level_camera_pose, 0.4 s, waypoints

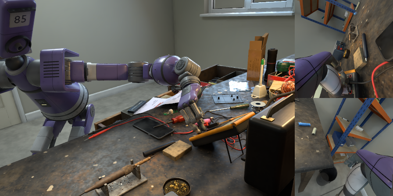R -616 316 606, 0 100 0, -16 0 -99, 96, tips 15 -12 123, 21 106 124, 4 106 125, -13 107 122. L 125 366 629, 37 79 -49, 54 24 81, 11, tips 15 -28 124, 15 -65 125, 6 -44 74, -10 -40 66. Camera 421, -3 37 93, 100 9 0
R346579401500600500484500401096t500500500i500500500m500500500r500500500 L531592407537579451554524581011t500500500i500500500m500500500r500500500

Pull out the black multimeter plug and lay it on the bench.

L531592408538579452553524581013t501501501r500500499
